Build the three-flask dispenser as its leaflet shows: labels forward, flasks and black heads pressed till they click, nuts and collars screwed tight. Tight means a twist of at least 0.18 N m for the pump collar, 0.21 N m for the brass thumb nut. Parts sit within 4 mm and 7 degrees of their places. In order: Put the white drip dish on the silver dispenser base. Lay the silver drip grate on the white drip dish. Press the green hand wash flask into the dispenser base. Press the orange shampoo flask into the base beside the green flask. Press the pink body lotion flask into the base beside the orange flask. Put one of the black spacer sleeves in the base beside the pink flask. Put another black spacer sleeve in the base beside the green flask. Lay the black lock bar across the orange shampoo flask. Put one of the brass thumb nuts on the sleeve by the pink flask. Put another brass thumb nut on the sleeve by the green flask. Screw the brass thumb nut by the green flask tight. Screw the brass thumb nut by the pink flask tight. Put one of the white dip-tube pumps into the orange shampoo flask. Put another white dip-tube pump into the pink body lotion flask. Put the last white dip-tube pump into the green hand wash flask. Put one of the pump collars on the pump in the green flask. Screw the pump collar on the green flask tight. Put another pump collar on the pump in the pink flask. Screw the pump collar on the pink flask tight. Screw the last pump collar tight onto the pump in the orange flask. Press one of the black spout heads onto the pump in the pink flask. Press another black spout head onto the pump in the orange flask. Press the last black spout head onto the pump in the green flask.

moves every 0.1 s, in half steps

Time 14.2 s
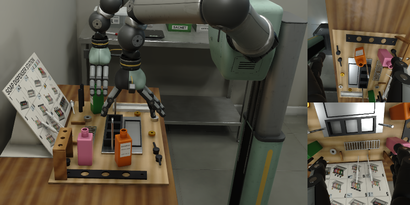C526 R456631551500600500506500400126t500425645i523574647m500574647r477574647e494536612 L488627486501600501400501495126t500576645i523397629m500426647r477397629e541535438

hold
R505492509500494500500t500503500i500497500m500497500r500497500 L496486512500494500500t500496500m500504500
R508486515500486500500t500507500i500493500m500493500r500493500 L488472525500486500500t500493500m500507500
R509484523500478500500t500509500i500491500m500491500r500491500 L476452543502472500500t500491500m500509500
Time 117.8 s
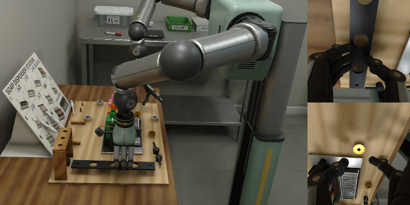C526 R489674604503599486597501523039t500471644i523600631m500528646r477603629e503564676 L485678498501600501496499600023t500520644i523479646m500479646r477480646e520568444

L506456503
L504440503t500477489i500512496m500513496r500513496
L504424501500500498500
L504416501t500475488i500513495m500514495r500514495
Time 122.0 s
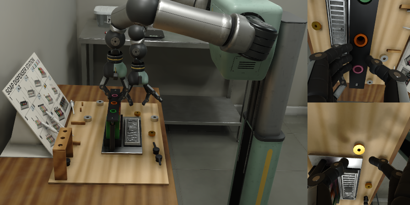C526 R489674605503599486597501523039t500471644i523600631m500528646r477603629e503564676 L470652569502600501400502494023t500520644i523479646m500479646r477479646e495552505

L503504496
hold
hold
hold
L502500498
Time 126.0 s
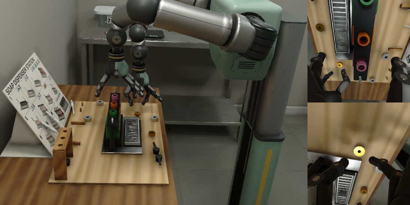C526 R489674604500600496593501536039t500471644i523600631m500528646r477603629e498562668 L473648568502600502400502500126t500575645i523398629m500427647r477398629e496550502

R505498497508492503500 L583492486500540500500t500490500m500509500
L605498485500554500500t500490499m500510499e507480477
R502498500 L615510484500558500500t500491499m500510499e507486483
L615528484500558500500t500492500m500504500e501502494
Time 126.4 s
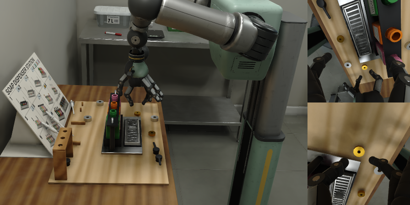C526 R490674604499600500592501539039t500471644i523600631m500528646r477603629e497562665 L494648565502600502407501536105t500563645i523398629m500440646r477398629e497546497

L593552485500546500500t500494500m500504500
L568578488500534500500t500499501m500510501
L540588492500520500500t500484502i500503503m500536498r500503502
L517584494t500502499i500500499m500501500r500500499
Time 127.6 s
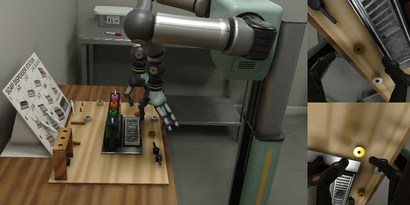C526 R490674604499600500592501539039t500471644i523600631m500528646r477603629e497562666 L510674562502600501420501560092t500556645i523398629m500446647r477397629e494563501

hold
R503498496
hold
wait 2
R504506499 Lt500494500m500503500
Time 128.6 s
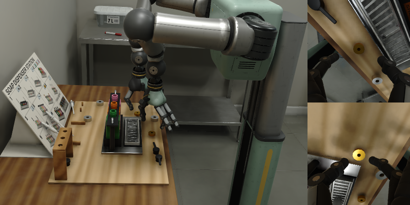C526 R490680604499600500592501539039t500471644i523600631m500528646r477603629e496566664 L510674562502600501420501560073t500546645i523398629m500455647r477397629e494563501

R502532498t500501500i500502498m500499500e499540504 Lt500495500m500504500
R502524498t500504500m500496500e501532506 Lt500495500m500504500
R502514500 Lt500501500i500501501m500507499r500501501
R502504498t500504500m500496500 Lt500499500i500499500m500501500r500499500
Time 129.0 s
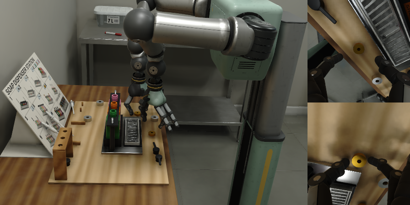C526 R490685604499600500592501539034t500473644i523599632m500525646r477603629e496572665 L510674562502600501420501560062t500542645i523398629m500462647r477398629e494563501

Rt500504500i500503497m500496500 Lm500501500
Rt500504501m500496501 Lt500492499i500502502m500509499r500502502
Rt500504501m500496501 Lt500499500i500501500m500499500r500501500
Rt500503499i500503497m500495498r500499501 Lt500499500
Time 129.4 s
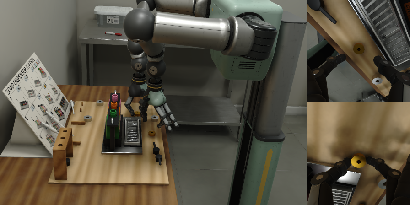C526 R490686604499600500592501539027t500477645i523599632m500521647r477603629e496572665 L510674562502600501420501560054t500539645i523399630m500467646r477399631e494563501

Rt500509497i500501499m500486495r500495504 Li500499499r500498498
R502496498t500514495i500497502m500478491r500494505 Lt500498500m500503500r500497497
R502488498t500515494i500495504m500478491r500494505 Lt500495500i500499500m500505500
R502474498t500516494i500495504m500477491r500494505 Lt500491500m500505500
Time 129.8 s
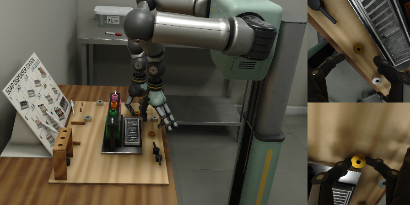C526 R490685604499600500592501539023t500479644i523593637m500519646r477597634e496572665 L510674562502600501420501560055t500538645i523397629m500466647r477401632e494563501

R502452500i500497502r500494505 Lt500495500m500505500
R502428500i500498501r500493505 Lt500495500m500505500
R500410498500496500500i500498501r500493504 Lt500498500m500503500
R499400496500490498500i500496502r500495503 Lt500493499i500502502m500510498r500498498
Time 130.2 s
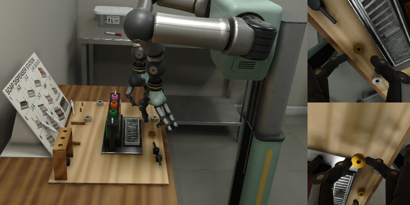C526 R490671604499600499591501540022t500479644i523589639m500519646r477589640e498563668 L510674562502600501420501560044t500532645i523397629m500471647r477401632e494563501

R491396491500476498500i500495503r500494503e512430502 Lt500497500i500501500m500502500r500496497
R484398488502458500500i500495503r500493504 Lt500495499m500507499r500497497
R476412482502436500500i500495503 Lt500500501i500498498m500497501r500496496
R471430478500420500500r500495502 Lt500501500i500498498
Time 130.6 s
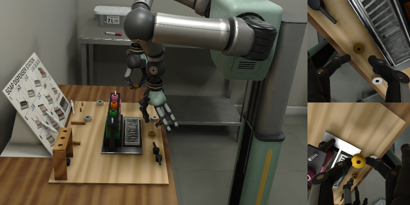C526 R486650602499600500575501566022t500479644i523584643m500519646r477582644e500549668 L510674562502600501420501560034t500528645i523401632m500476646r477399630e494563501

R465452475500408500500
R465474477500406500500e492472469 Li500496496
R463488477500404500500r500498501e489478464 Li500496496
R463496477500404500500e487484464
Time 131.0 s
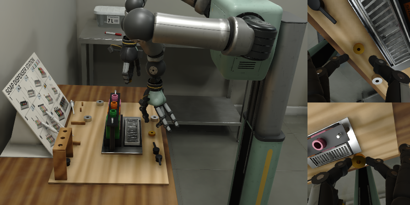C526 R478643597500600500515500599022t500479644i523582644m500519646r477579645e499543662 L510674562502600501420501560039t500529645i523401633m500473647r477397629e494563501

R465500477500404500500
R465498477500406502500
R467498477500408502500
R471498480500416502500
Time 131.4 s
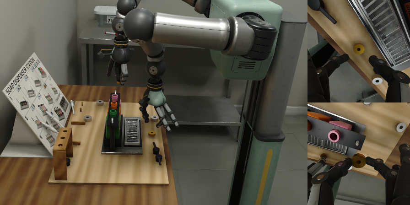C526 R470643592500600500447500585022t500479644i523582644m500519646r477577645e497540654 L510674562502600501420501560039t500529645i523402633m500473647r477397629e494563501

R478502485500434500500
R486506488500456500500
R493514493500476502500
R500518498500490502500
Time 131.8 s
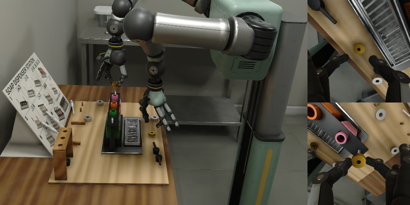C526 R466645589499600500420500561022t500479644i523582644m500519646r477577645e495540650 L510674562502600501420501560039t500529645i523402633m500473647r477397629e494563501

R504512501
hold
hold
R502498498
hold
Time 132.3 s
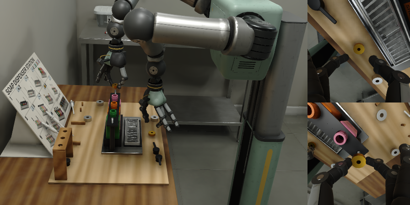C526 R466647590499600500420499559022t500479644i523582644m500519646r477577645e495541650 L510674562502600501420501560039t500529645i523402633m500473647r477397629e494563501

R502502498
R502508498e499500494
R502514500
R504518501
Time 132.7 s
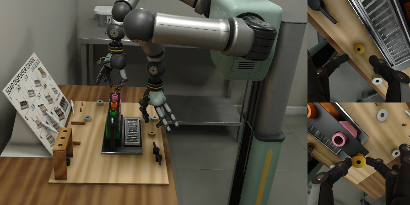C526 R466649590499600500420499560022t500479644i523582644m500519646r477577645e495541649 L510674562502600501420501560039t500529645i523402633m500473647r477397629e494563501

R504518499
R502516498500500502500
R502512498
R502508498
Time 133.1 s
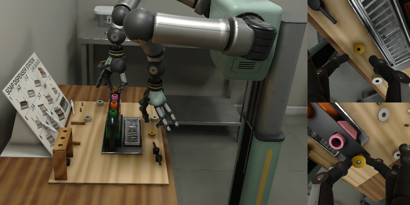C526 R466653590499600500420499560022t500479644i523582644m500519646r477577645e494544649 L510674562502600501420501560039t500529645i523402633m500473647r477397629e494563501

hold
R502500498
hold
hold
L502508498
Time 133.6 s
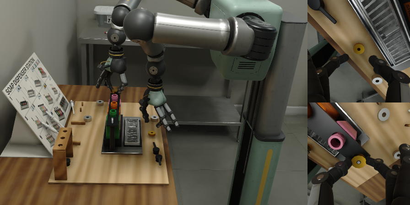C526 R466653590498600500420499560022t500479644i523582644m500519646r477577645e494544649 L510675562502600501420501560039t500529645i523402633m500473647r477397629e494563501

L502518498
L502528500
L502536500e498522512
L502538498
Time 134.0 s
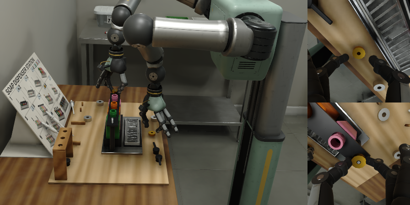C526 R466653590498600500420499560022t500479644i523582644m500519646r477577645e494544649 L510682563502600501420501560039t500529645i523402633m500473647r477397629e493567502

L502532498t500499500m500502500
L502524498t500495500m500505500
L502514498m500505500
L502506498m500505500
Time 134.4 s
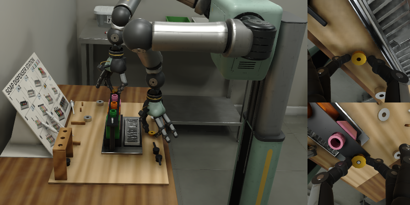C526 R466653590498600500420499560022t500479644i523582644m500519646r477577645e494544649 L510686563502600501420501560031t500526645i523402633m500477647r477397629e493571503

Lt500496500m500504500
Lt500496500m500503500
Lt500496499i500497497m500507498r500501501
Lt500491497i500499499m500515494r500504504
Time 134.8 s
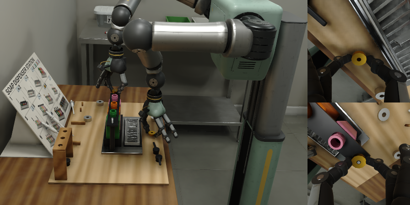C526 R466653590498600500420499560022t500479644i523582644m500519646r477577645e494544649 L510686563502600502420501560025t500523645i523402633m500480647r477398629e493571503

Lt500486495i500502502m500523490r500506505
L502496500t500485495i500504503m500523491r500506505
L502488500t500485495i500505504m500522491r500506505
L500474498i500505504r500506505
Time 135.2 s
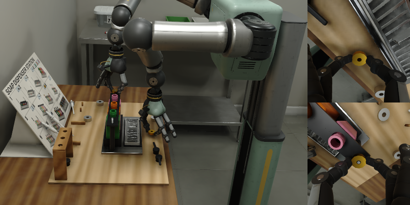C526 R466653590498600500420499560022t500479644i523582644m500519646r477577645e494544649 L510685563502600501420501560022t500522644i523407637m500482646r477404635e493570503

L492452489500490500500i500505503r500507505
L480430481500476500500i500503502
L465412465500454500500i500503502r500504502
L449400450500434500500i500504502r500505503
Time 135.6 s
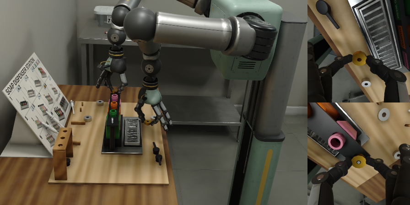C526 R466653590498600499420499560022t500479644i523582644m500519646r477577645e494544649 L503669557502600502407501538022t500522644i523412640m500482646r477412640e495561495

L436396436500418500500i500503502r500506503e528434419
L427398431500408500500i500502501r500506503
L423408428500404498500i500503501r500505502
L426430427498406498500i500502501r500505502e532460444
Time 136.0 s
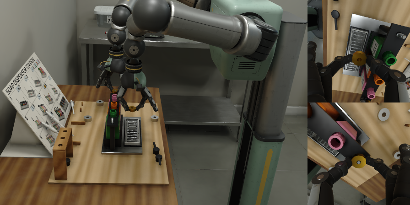C526 R466653590498600500420499560022t500479644i523582644m500519646r477577645e494544649 L487649543502600502404502471022t500522644i523416643m500482646r477419643e501549477

L427454429498410500500i500503501r500504502e525466465
L432474438498416500500i500504502e518482470
L448494452500436500500
L467506465500456502500i500503501
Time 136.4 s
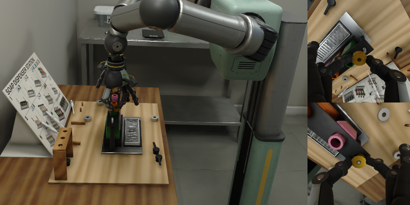C526 R466653590498600500420499560022t500479644i523582644m500519646r477577645e494544649 L473645531502600502434503425022t500522644i523420644m500482646r477422645e506545470

L482516481498476502500
L495520493t500485494i500502501
hold
L502502500500500502500
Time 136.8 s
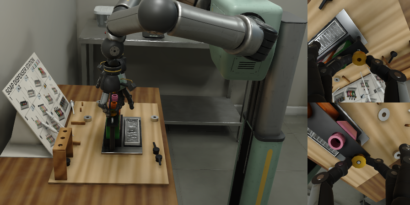C526 R466653590498600500420499560022t500479644i523582644m500519646r477577645e494544649 L472648529502600501439502420022t500522644i523422645m500482646r477422645e505547469

hold
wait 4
L502500502
hold
L502498500
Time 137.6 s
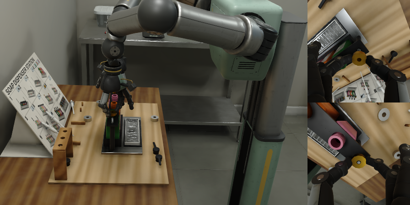C526 R466653590498600500420499560022t500479644i523582644m500519646r477577645e494544649 L471648529501600501440501420022t500522644i523422645m500482646r477422645e505548469

hold
hold
L504502499502500498500
L504508499
L504514499
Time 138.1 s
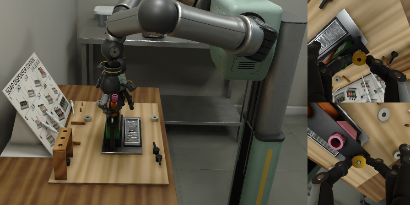C526 R466653590498600500420499560022t500479644i523582644m500519646r477577645e494544649 L472649529502600502440503420022t500522644i523422645m500482646r477422645e505548469

L502518500
L502518500
L502518498
L504514499
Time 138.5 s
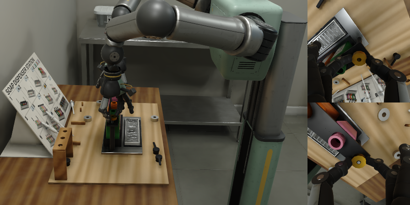C526 R466653590498600500420499560022t500479644i523582644m500519646r477577645e494544649 L472653529502600502440503420022t500522644i523422645m500482646r477422645e504551469

L504508501
hold
hold
L504498499
hold
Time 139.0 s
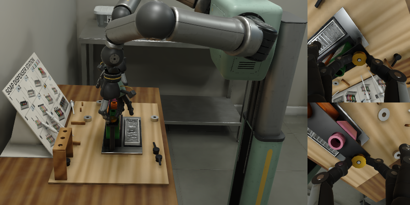C526 R466653590498600500420499560022t500479644i523582644m500519646r477577645e494544649 L472654529502600502440503420022t500522644i523422645m500482646r477422645e504552469

R502498498500508500500 L504500499500508500500
R502498498500544500500 L504498499500546500500
R502498498500586500500 L504498499500590500500e498480514
R502498498498604500500 L502498498500610500500
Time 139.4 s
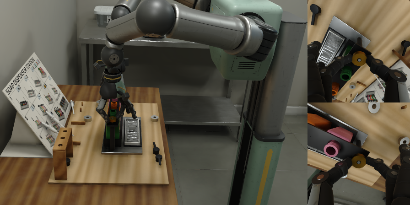C526 R466653590499600500451499587022t500479644i523582644m500519646r477577645e493546650 L472654529502600502411503454022t500522644i523422645m500482646r477422645e504550470

R502498498498608500500 L502498498500612500500
R502498498500612500500 L502498498500614500500e499474520
R502500498500610500500 L502498498500614500500
R502498498500608500500 L502498498500614502500
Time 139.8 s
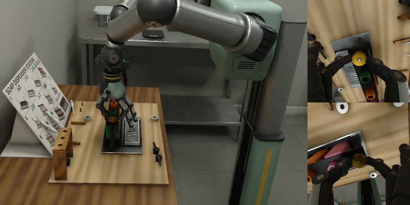C526 R466653590499600500531500595022t500480644i523582644m500519646r477577645e493551652 L472655529503600501407502537022t500522644i523422645m500482646r477422645e504544474

R500498498500608500500e496518499 L502498498502612502500
R500500498500608500500t500514495m500478491e497502493 L502498498500612500500e499496506
R502498498500608500500e497498490 L502498498500614500500
R502498498500608500500 L502498500500612500500m500521492e498506500
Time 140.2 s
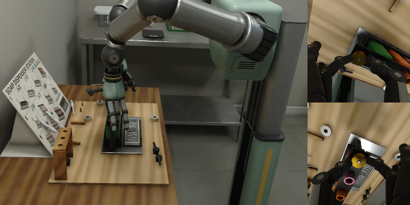C526 R466653590500600501590500543022t500480644i523582644m500519646r477577645e492553652 L472655529502600500466500594022t500522644i523422645m500482646r477422645e505541475

R502498498500610500500e499500496 L502498500500614500500
R502498498500608500500e499496494 L502498500502614500500e499508496
R502498498500608500500 L502498500502614500500
R502498498500608500500e499502496 L502498500500612500500
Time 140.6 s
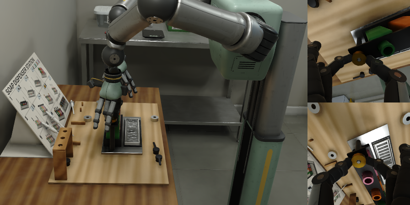C526 R466653589501600500593500463022t500479644i523582644m500519646r477577645e492554652 L472655529501600501549499587022t500522644i523422645m500482646r477422645e505541475

R502498500500610500500 L502498500500606502500t500489496m500516494
R502498498500608500500e498506498 L502496500502566500500t500496499m500506499
R502500498500602500500t500510497m500484494e500494498 L502496500500518500500t500501500m500499500
R502498498500564500500t500503499m500494498 L502498500500458500500
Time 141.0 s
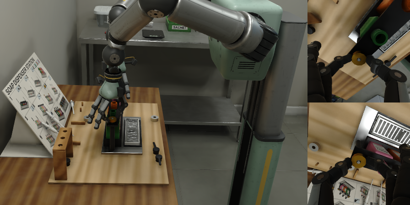C526 R466653590500600500543499410023t500479645i523582644m500519646r477577645e492553652 L472654529500600501575500566025t500523644i523422645m500480647r477422645e505538477

R502496498500516500500t500499500m500501500 L502498500502414500500t500501500
R502498498500458500500 L502500498502394500500t500501500m500500499
R502498500500414502500m500501500e501478490 L502498498502390500500t500503500m500498500
R502498500500394502500t500500499m500501500 L504496499502390500500t500504500m500497500
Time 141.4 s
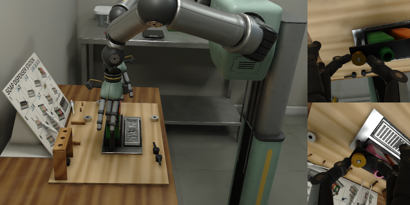C526 R466653589500600500574500432027t500477645i523582644m500522647r477577645e493551651 L471654529500600501507499600029t500525644i523422645m500478646r477422645e505543473

R504496501500390500500t500498500m500503500 L504496501500392500500i500497499m500497500r500497499
R504496501500390500500t500495500i500507496m500505500r500508496 L504498501500390498500t500502500i500486492m500497500r500487493
R502496500498390500500t500495500i500512493r500514492e504476486 L504498501500390500500i500486492r500482489e495522495
R502498500498392500500i500515490r500516490 L502498500500394500500i500487491m500498500r500483489
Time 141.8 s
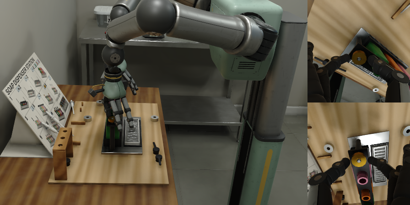C526 R466653589500600500600500509036t500473645i523590639m500526647r477587640e493546649 L472654529501600501432500573035t500527645i523410639m500475646r477408637e504549470

R502498502500392502500i500512491m500501500r500513491 L504500501500392500500i500488491r500488491
R502498500500394502500i500509493r500510493e502476484 L504498501500392500500i500490492r500493494e498520498
R502498500500392500500i500504496e501486490 L502498500500392500500
R502496500500390500500i500504496r500505497e499498496 L502498500500390500500i500496497e498514500
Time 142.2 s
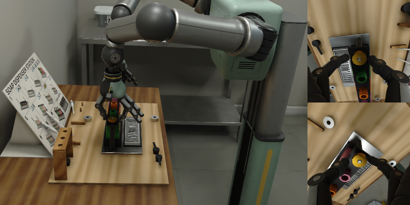C526 R466653589500600500563500578037t500472645i523600632m500527647r477599632e494541647 L472654529501600501400501502036t500527645i523399630m500474646r477399630e504553469

R504498501500390500500r500504497 L502500502500390500500e497502504
R504500501500390500500r500503498e498504500 L502500500500392500500r500499499
R504500501498392500500 L502500500500392500500t500499500m500502500e498508502
R502500500498392500500e497510504 L504502501500392500500t500496500m500505500e497498506
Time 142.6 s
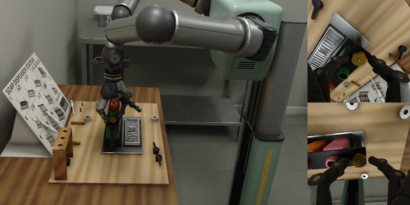C526 R466653589500600500486500599037t500472645i523602629m500527647r477602630e494541647 L472654529501600502430502428035t500527645i523397629m500475646r477398629e504554468

R502500500500392502500t500501501m500498500r500501499 L502500500500398500500
R504502501500392502500t500504501m500495500 L502498500500436500500t500496500m500505500
R502500500500400500500m500495500 L504498501500478500500t500496500
R502498500500436500500t500506500m500495500 L504498501t500497499m500506498r500501501
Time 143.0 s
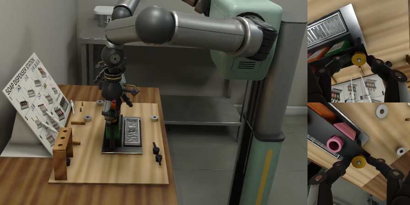C526 R466653589500600500422500563030t500475645i523602629m500523647r477603629e494539645 L472654529501600502463502407027t500524645i523397629m500479647r477398629e504554468

Rt500503499m500497499 Lt500491497i500503503m500515494r500504504
Rt500507498i500498502m500490497r500498502 Lt500486495i500507506m500523491r500506505
Rt500511496i500495504m500482493r500494505 Lt500486495i500508506m500522491r500506505
Ri500494505m500483494 Lt500485495i500507506m500523491r500506505
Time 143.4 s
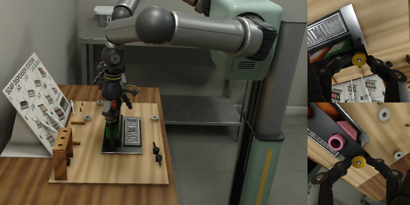C526 R466653589499600500420500560025t500478645i523599632m500520646r477599632e495538645 L472654529501600502462502407024t500522644i523405635m500481646r477403634e504555468

Rt500511496i500494505m500482494r500494505 Li500506505m500522491r500506505
R504498501500524500500t500512496i500494505r500494505 L502498500500524500500i500507504r500507505
R504498501500568500500i500493505r500494505 L500498500500568500500i500505503e499482510
R504498501500598500500i500493504m500480493r500494504 L500496500500598500500
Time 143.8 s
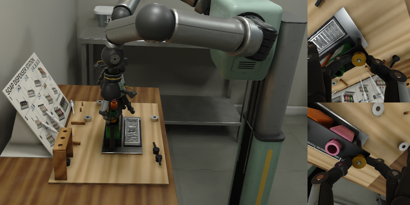C526 R466653589499600500443500582024t500479644i523592638m500521646r477592638e494540646 L472654529502600502434502425024t500522644i523415642m500480646r477411640e504553469

R504498501500608500500t500513495i500493504m500478491r500496503 L500496500500608502500r500504502
R504498499500608500500t500514495i500493504m500475490r500497502 L502498500500608502500
R504498499500610500500i500493504m500476490r500497502e495522507 L502498500500610500500r500505503e500476514
R504498499500610500500i500493504r500499501 L502496502500608500500r500505503
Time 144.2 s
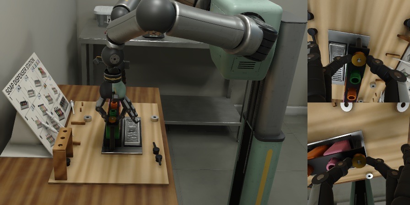C526 R466653590499600500520500598023t500479644i523583642m500520646r477588640e493545649 L472655529501600501400502496024t500522644i523416643m500481646r477415642e504548471

R502498498500610500500i500493503r500499501 L502496502502608500500
R502498498500610500500 L502498502502610500500e500480516
R502498498500606500500r500500499 L502498502500608500500
R502498498500608502500e497518506 L502496502500608502500
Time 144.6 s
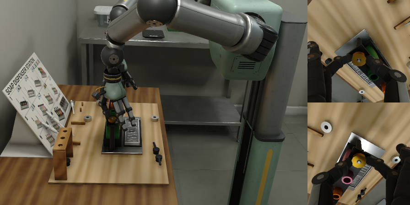C526 R466653590500600500586500552023t500480644i523577645m500520646r477587641e493551651 L472655529502600501429500570024t500522644i523416643m500480646r477418644e505543474

R502498500500608502500r500499500 L504496503500608500500e499496506
R502498498500608500500r500494503 L504496501500608500500
R502498498500608500500e498508498 L504498501502608500500e498504500
R502498498500608500500r500494503e499498496 L504498501500608500500e498504500
